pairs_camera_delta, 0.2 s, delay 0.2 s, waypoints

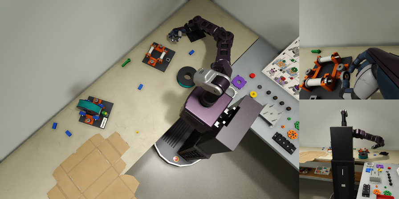R 156 -406 1410, -45 86 26, -79 -52 34, 9, tips 14 23 91, 15 52 90, 6 38 53, -9 36 48, -18 35 43. Base. Camera 1305, -1 -29 -96

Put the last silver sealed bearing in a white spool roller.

position x=-2 y=+0 z=+0 rotation rx=+0.3 ry=+0.5 rz=+0.1 grip=-9 thumb thumb_x=+0 thumb_y=+3 thumb_z=-2 index index_x=+1 index_y=-5 index_z=-2 middle middle_x=+0 middle_y=+0 middle_z=+0 ring ring_x=+0 ring_y=+0 ring_z=-1 little little_x=+1 little_y=-1 little_z=+0 | base forward=+41 left=-13 turn_left=+8.4
